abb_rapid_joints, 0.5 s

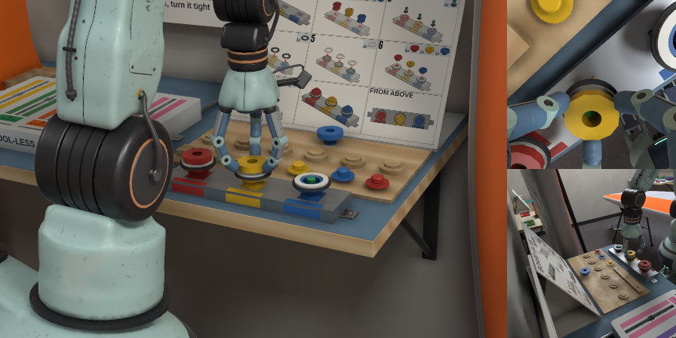R joints -18 2 130 -5 39 167, 305 105 916, 0 0 -100, -82 -57 0, 42, tips 0 -29 147, 26 14 147, -25 15 147. Torso joints 212. Camera -546 -739 1431, 65 64 -41, 69 -72 -4
MoveAbsJ [-18.2,2.1,129.8,-4.7,38.5,166.7], vmax, fine, tool0;
g_MoveTo 42.5;
Set_thumb [0.0,-29.1,147.2];
Set_index [25.6,14.5,147.2];
Set_middle [-25.2,14.9,146.9];
Set_torso [212.4];

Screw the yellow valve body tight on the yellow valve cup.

MoveAbsJ [-18.2,2.2,129.8,-4.8,38.6,137.8], vmax, fine, tool0;
g_MoveTo 56.5;
Set_thumb [0.0,-36.5,146.1];
Set_index [31.8,18.6,146.6];
Set_middle [-31.4,17.9,146.3];
